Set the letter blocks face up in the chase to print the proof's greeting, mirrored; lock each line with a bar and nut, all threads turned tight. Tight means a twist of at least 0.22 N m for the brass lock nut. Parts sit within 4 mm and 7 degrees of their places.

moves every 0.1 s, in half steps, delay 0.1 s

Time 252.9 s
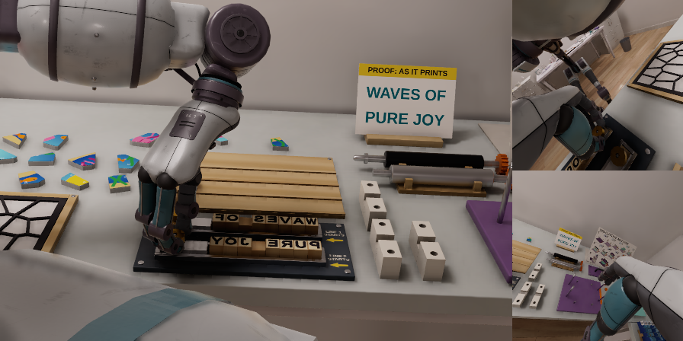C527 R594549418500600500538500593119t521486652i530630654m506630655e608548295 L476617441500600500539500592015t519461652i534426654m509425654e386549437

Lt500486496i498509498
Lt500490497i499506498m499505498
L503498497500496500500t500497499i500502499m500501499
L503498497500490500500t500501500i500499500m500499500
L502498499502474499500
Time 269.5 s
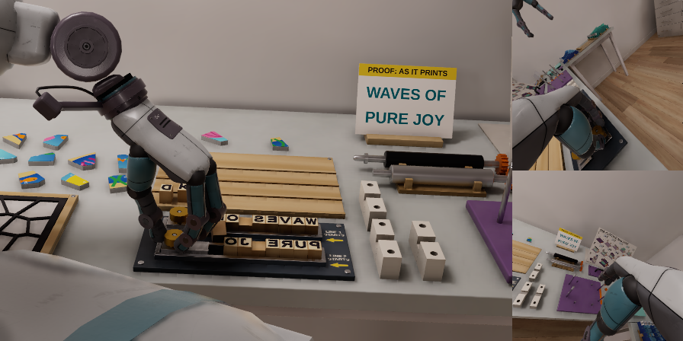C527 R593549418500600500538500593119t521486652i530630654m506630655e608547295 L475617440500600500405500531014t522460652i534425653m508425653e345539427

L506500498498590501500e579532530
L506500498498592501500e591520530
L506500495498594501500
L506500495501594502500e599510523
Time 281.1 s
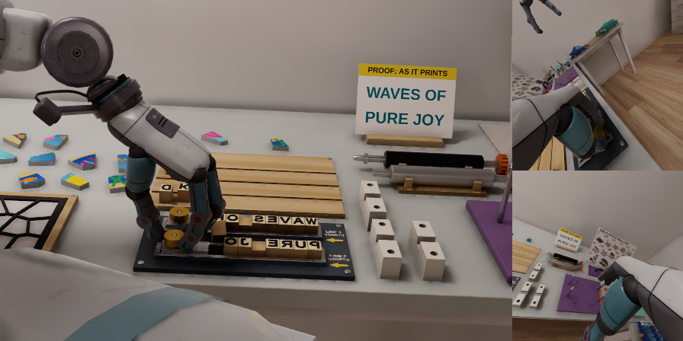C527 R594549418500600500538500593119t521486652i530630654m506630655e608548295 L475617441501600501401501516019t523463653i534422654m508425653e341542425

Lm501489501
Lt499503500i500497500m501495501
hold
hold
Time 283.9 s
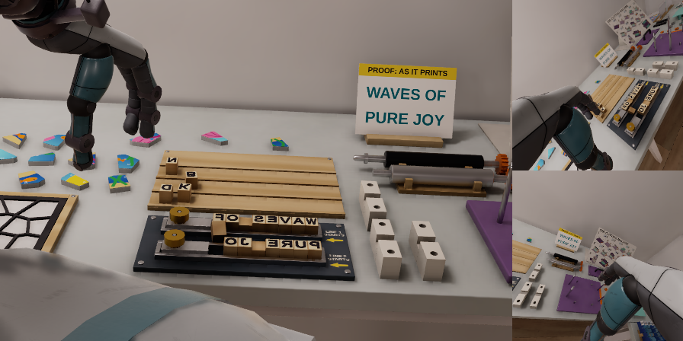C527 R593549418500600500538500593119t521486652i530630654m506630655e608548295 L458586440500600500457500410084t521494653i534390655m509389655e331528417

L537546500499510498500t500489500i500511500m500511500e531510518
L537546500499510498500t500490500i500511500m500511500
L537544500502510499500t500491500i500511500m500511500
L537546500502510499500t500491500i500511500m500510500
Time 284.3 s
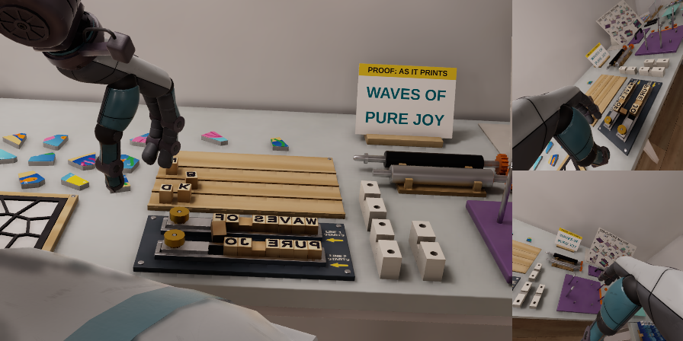C527 R594549418500600500538500593119t521486652i530630654m506630655e608548295 L466594441499600499451499413057t521481653i534404655m509403655e337530421

L535546501500510500500t500491500i500505500m500506500
L533548501500508500500t500498500i500504500m500505500
L527548501502508499500t500497500e525516513
L520546499500508497500t500499500
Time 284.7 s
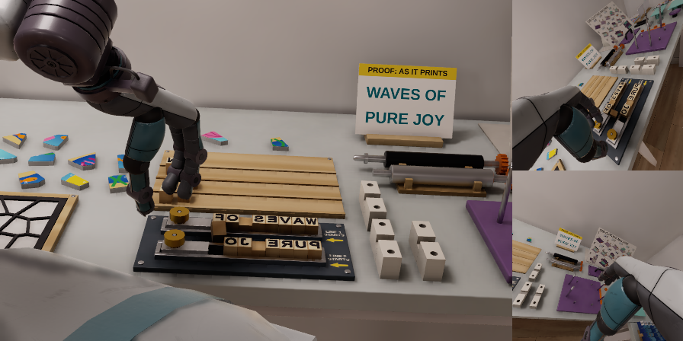C527 R594549418500600500538500593119t521486652i530630654m506630655e608548295 L473604441499600500445499416038t521471653i534413655m509413655e344534425

L511534498t501492498i499504499m500504498
L506522500t500498500i500501500m500500499
L501508502500500500500t500497500i500501500m500502500
L500504500t499502501i500499501m500498501
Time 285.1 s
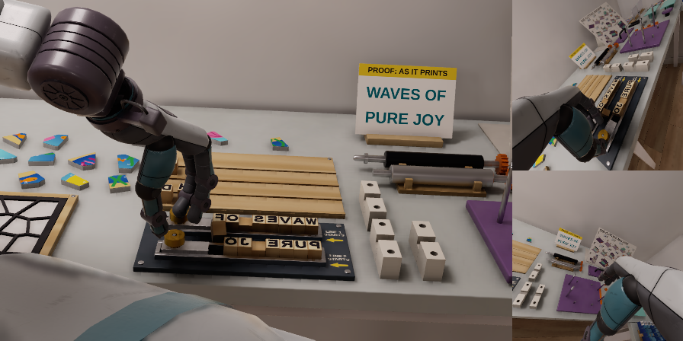C527 R594549418500600500538500593119t521486652i530630654m506630655e608548295 L476611441500600500442499418030t522467652i534417654m509417654e346538427

Li500499500
hold
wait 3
L501504502
L501510502502500499500
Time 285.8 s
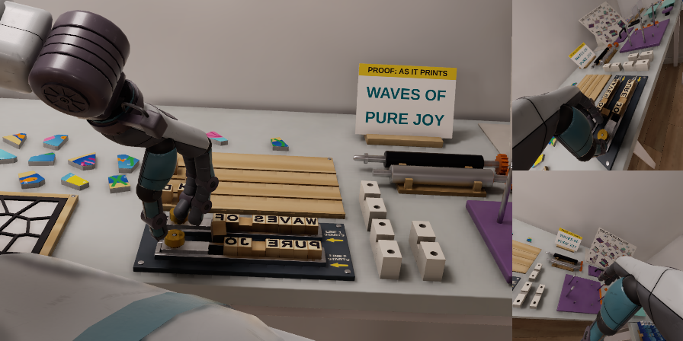C527 R594549418500600500538500593119t521486652i530630654m506630655e608548295 L476612441500600499442499418033t521469653i534415654m509415654e346538427

L500516500
L500518500
L500518500
L500516500
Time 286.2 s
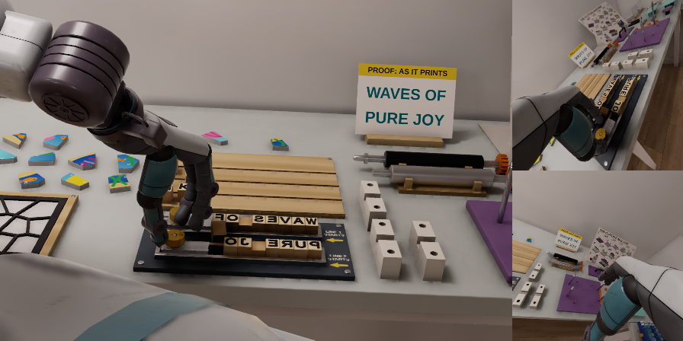C527 R594549418500600500538500593119t521486652i530630654m506630655e608548295 L476615441500600500442500418033t521469653i534415654m509415654e346540427

L500510500
L500506500
hold
Lt500496500i500503500m500503500
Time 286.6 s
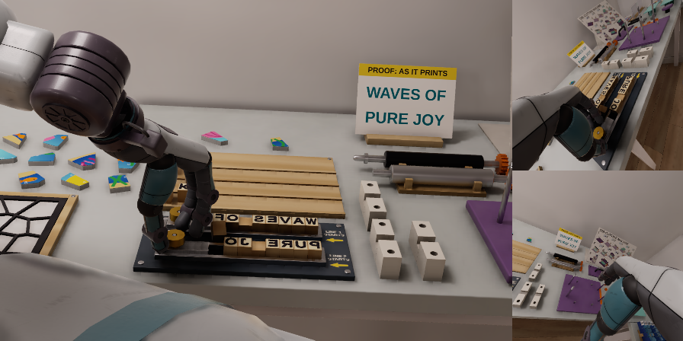C527 R594549418500600500538500593119t521486652i530630654m506630655e608548295 L476617441500600500442500418033t521469653i534415654m509415654e347541428

Lt500494500i500504500m500505500
Li500504500m500505500
Lt500498500i500504500m500505500
Lt500501500i500504500m500505500
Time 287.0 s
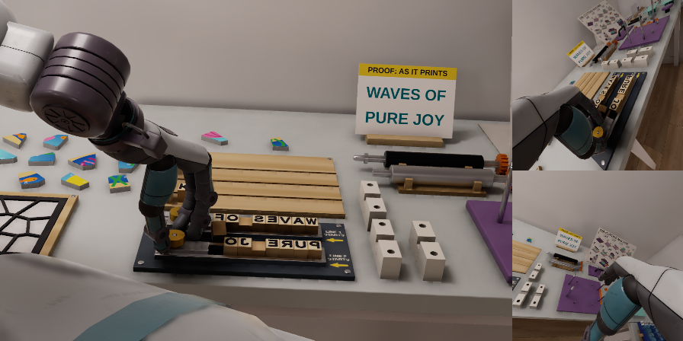C527 R594549418500600500538500593119t521486652i530630654m506630655e608548295 L476617441500600500442500418026t521465654i534418654m509419654e347541428

Li500504500m500505500
Li500505500m500505500
Li500505500m500505500
Li500505500m500501500
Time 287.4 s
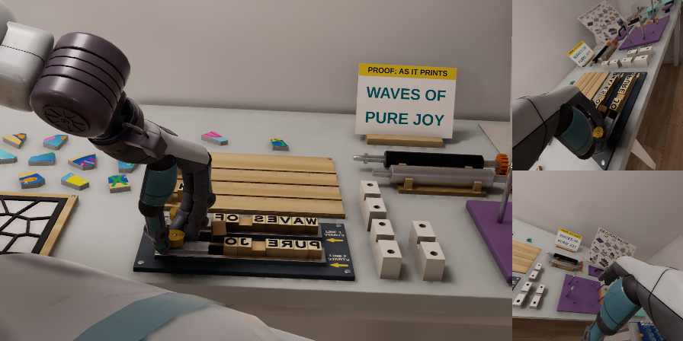C527 R594549418500600500538500593119t521486652i530630654m506630655e608548295 L476617441500600500442500418021t521466654i534424655m509425655e347541428

Lt501493498i499502499m500503498
Lt502481495i498506497m499507496
Lt502477493i498508496m499510495
Lt502479494
Lt502477493i498510496m500511495
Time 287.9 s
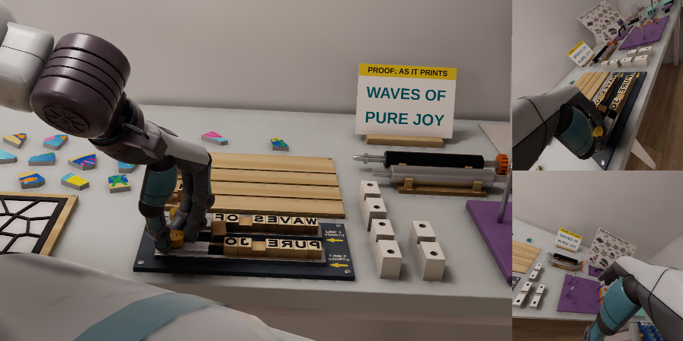C527 R594549418500600500538500593119t521486652i530630654m506630655e608548295 L476617441500600500442500418015t521463653i533427654m509427654e347541428

Lt503475492i498511496m499512495
Lt503472491i498513496m499513494
Lt503475492i498511497m499512495
Lt503472490i498512495m500513494
hold
Li498512495m499513494
Lt503475492i498511497m499512495
L501498502500494500500t503472490i498512496m499513494
L501498502500486500500e514490504
L501498502500476500500
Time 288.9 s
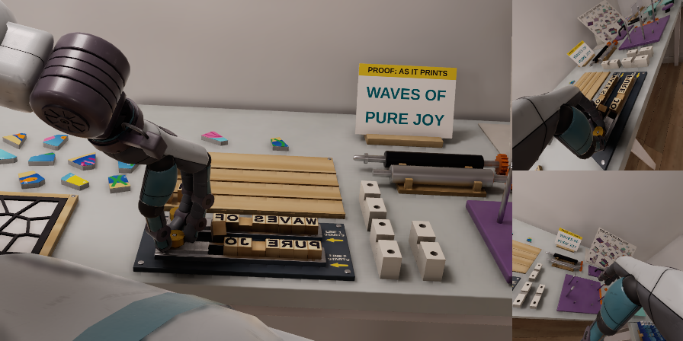C527 R593549418500600500538500593119t521486652i530630654m506630655e608548295 L476617441500600500443500418015t521462653i534427654m509427654e347541428

L501498502500468500500
L501498502500462500500
L501498502500458500500
L500498500500458500500e546494513
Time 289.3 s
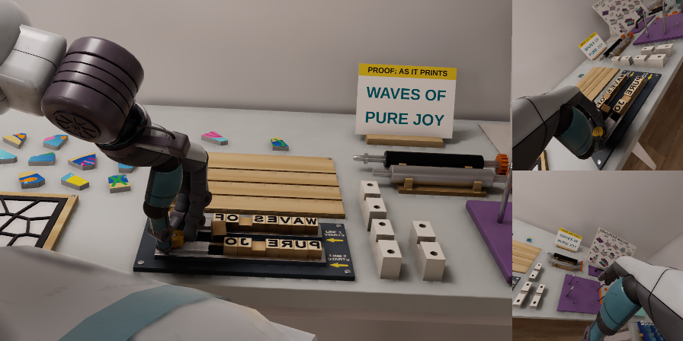C527 R594549418500600500538500593119t521486652i530630654m506630655e608548295 L476617441500600500461500408014t518462653i535428654m510427654e352541430

L500498500501458502500t508472491i497511496m498515493
L500498500501456502500
L500498500500456500500e547496512
R500500500 L500498500498458501500
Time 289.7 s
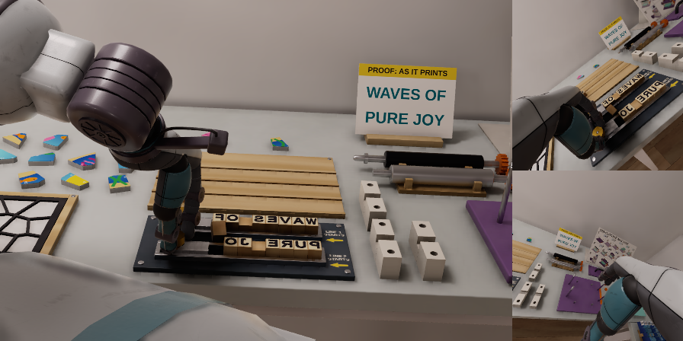C527 R594549418500600500538500593119t521486652i530630654m506630655e608548295 L476617441500600500489500401014t519462653i534428654m509427654e361540432

L500498500500458503500
L501498502501458502500
L503498500500458500500e546498508
L502498499500460500500
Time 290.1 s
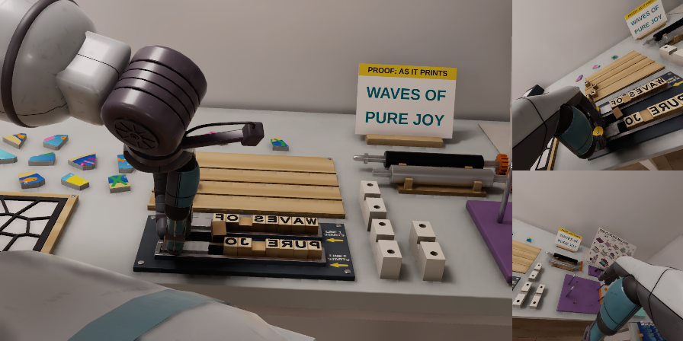C527 R594549418500600500538500593119t521486652i530630654m506630655e608548295 L476617441500600500515500401014t521462653i534427654m508428654e370541434

L503498500498460501500e548476504
L503498500498458501500e552452500
Re500500500 L503498500501458502500e556436494
L503498500501464502500e549436492
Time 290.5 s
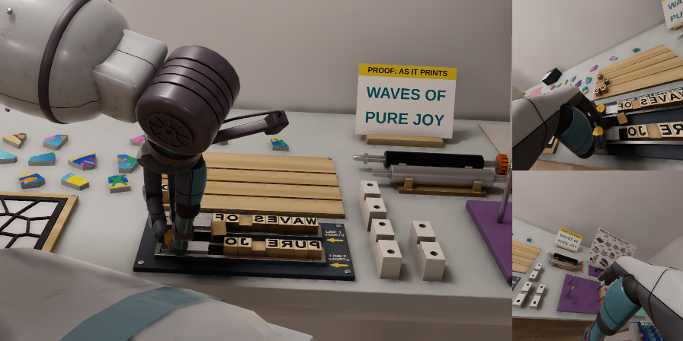C527 R593549418500600500538500593119t521486652i530630654m506630655e608548295 L476617441501600500543499410014t521462653i534427654m508428654e379537435

L501498502500472500500e536454493
L501498502498480501500
hold
hold
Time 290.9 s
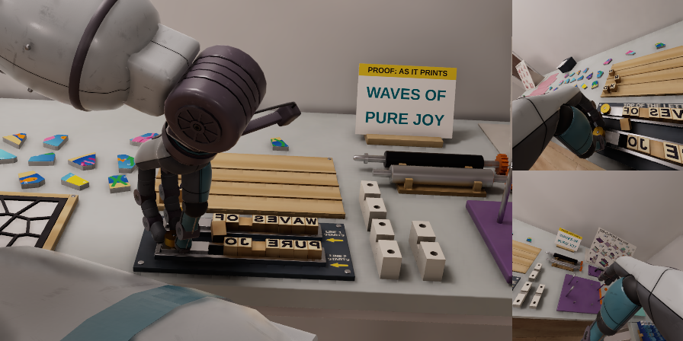C527 R594549418500600500538500593119t521486652i530630654m506630655e608547295 L476617441500600500564500423014t522462653i534427654m508428654e387528434

hold
Li497513495m500513494
Lt502486496i498507498m500506497
Lt499500500i500501500m499500500
Lt500501500i500499500m499500500
Lm500499500
Li500499500
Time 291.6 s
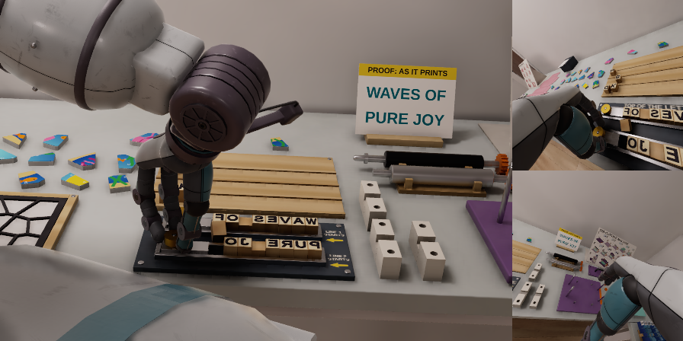C527 R594549418500600500538500593119t521486652i530630654m506630655e608547295 L476617441500600500565500424018t521464653i534425655m508426655e387528434

Lt501500500m500499500
Lt501504499i500495499m500495499
Lt500508499i500489499m501489499
Lt500506500i500491500m501489500
Lt500502501m501495501
L500494500t500499501i499500501
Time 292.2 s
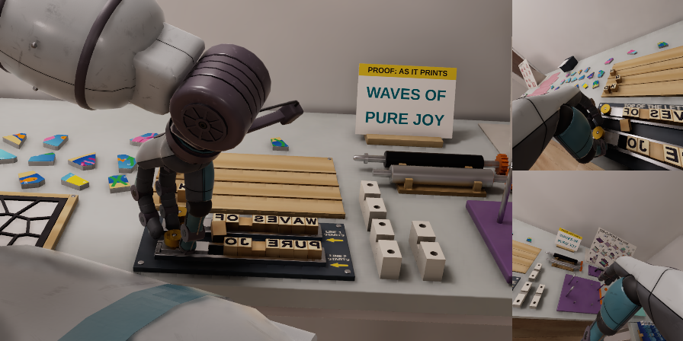C527 R594549418500600500538500593119t521486652i530630654m506630655e608547295 L476617441500600500565500424032t521470653i534417654m508417654e387528434

L500482500502500499500t500498500m500501500
L500474500
L499474498
L499482498
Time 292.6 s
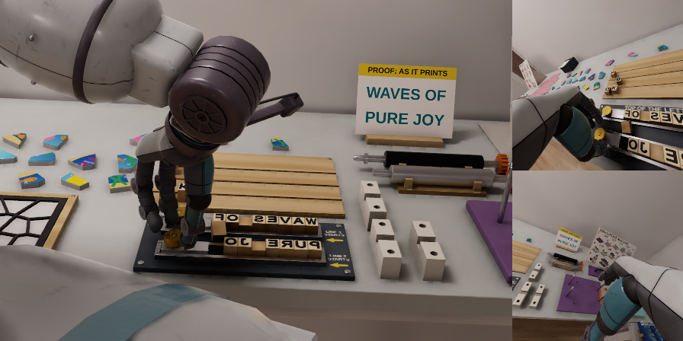C527 R594549418500600500538500593119t521486652i530630654m506630655e608547295 L476615441500600500565500424034t522469653i533415655m509415655e386526434

hold
hold
hold
hold
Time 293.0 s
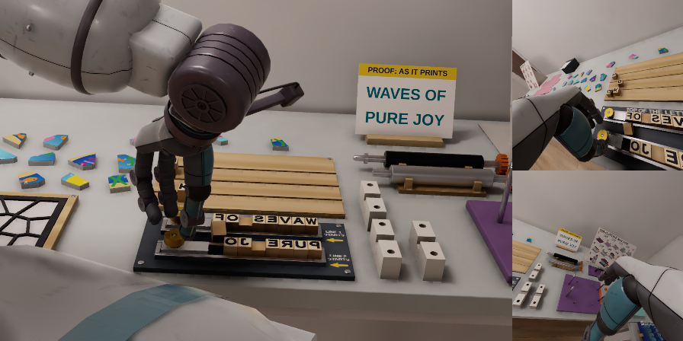C527 R594549418500600500538500593119t521486652i530630654m506630655e608547295 L476611441500600501565500424033t522469653i533416655m509415654e386525434

Li501499500
Lt500505501i500493501m500505497
Lt499518503i496478503m498520483
Lt499533501i492468501m498528463
Lt500535498i491470498m500521451
Lt501526496i493478495m501509461
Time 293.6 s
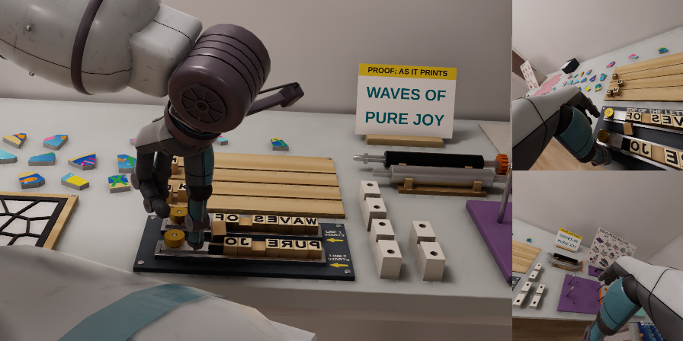C527 R594549418500600500538500593119t521486652i530630654m506630655e608547295 L476611441500600500565500424059t521494656i528387657m507441624e386526434

Lt501514497i496488496m501503482
Lm501501493
Li499498499m500500496
Lm500499497
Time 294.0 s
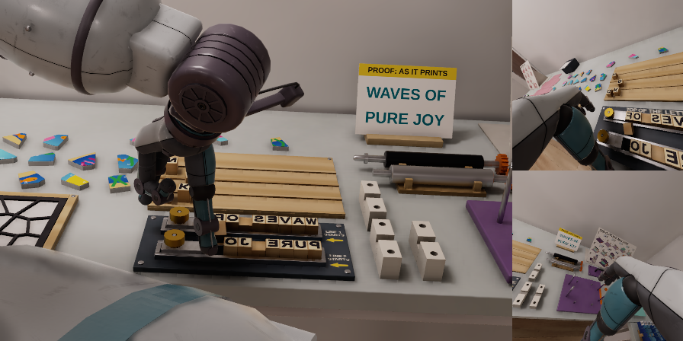C527 R594549418500600500538500593119t521486652i530630654m506630655e608547295 L476611441500600500565500424085t522514652i522371653m508446595e386526434

L501496502499506498500t500497501i499511502e495490497
L504488505499520496500t499493501i499514502
L505484509496532493500t500490501i500515501
L505484509497542490500t500490500i500511500
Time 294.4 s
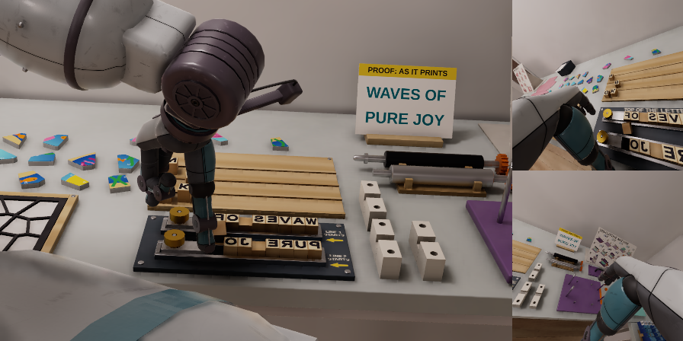C527 R594549418500600500538500593119t521486652i530630654m506630655e608548295 L477610441502600500558499418074t521508653i521383654m508446593e384524433

L503490510495548488500t500490500i500510500e433500492
L505492509495552488500t500490500i500510500e428502490
L506492510497550487500t500490500i500511500e423510490
L506494510497550487500t500489500i500511500e427516489
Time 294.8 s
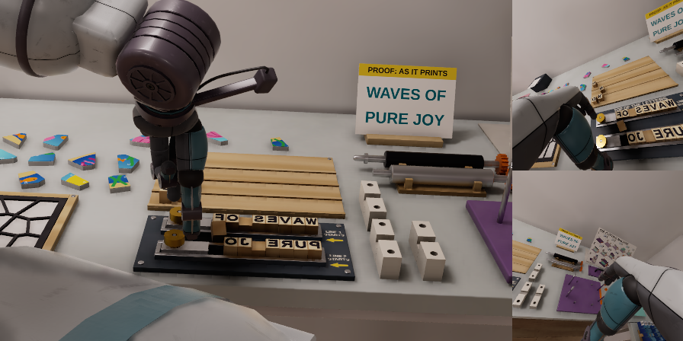C527 R594549418500600500538500593119t521486652i530630654m506630655e608548295 L478608443508600494527493404054t521495653i522397654m508446593e372524432

L508496512497550487500t500489500i500511500
L509494513495552488500t500489500i501510500
L508498512494552487500t500489500i501510500
L509498513495550485500t500490500i500504500e439528487
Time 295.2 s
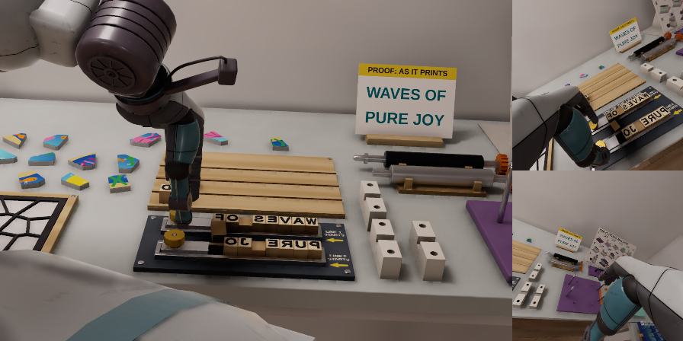C527 R594549418500600500538500593119t521486652i530630654m506630655e608548295 L480607445512599489496489401036t521483653i522409654m508446593e359528429

L509500513495550485500t500490500i500504500e446520486
L509498513495550485500t500495500i500501500
L509500513495550488500t501496499i501508499m500500499
L509500513495550488500t500501500i500501500m501500500
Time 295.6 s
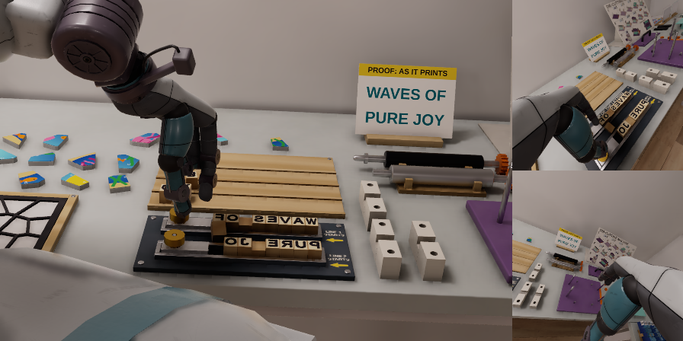C527 R594549418500600500538500593119t521486652i530630654m506630655e608548295 L482607447515597480457488411021t521472653i523415655m508446593e348532427

L510500512494550487500t500498500i500501500m500500501
L509502513494550487500t500497501m500500501e486526499
L512500514495550485500t500496499i500503499m499500500
L512500514495550485500t501486497i502514497m500500496
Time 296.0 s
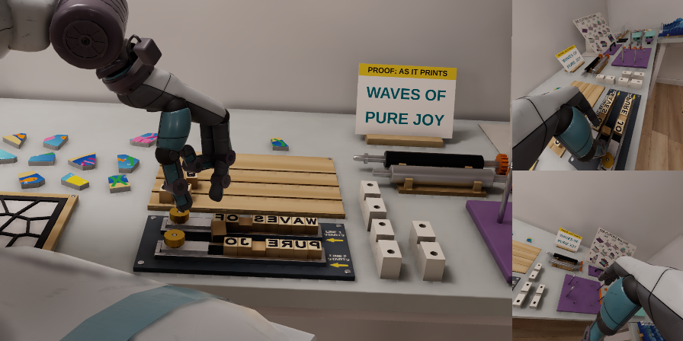C527 R594549418500600500538500593119t521486652i530630654m506630655e608548295 L484607449514595472428490432017t522469653i523417654m509446593e344537426

L512504511494550487500t500499500i500499501m500500499
L512504511495550488500t500494499i500503499m500500499
L515506511495550488500t499506502i499492502m500500502
L516508513495550488500i499495501e545550519
